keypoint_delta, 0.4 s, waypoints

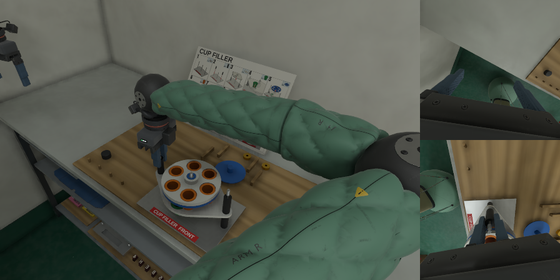R -118 513 551, -1 100 -1, 42 1 91, 19. L -624 409 800, 0 100 0, 94 0 -33, 110. Base. Camera 647, 3 62 78, 100 -4 0

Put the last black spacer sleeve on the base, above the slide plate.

R499500499496500489508499516 L500501500500499501500499501 B500500500
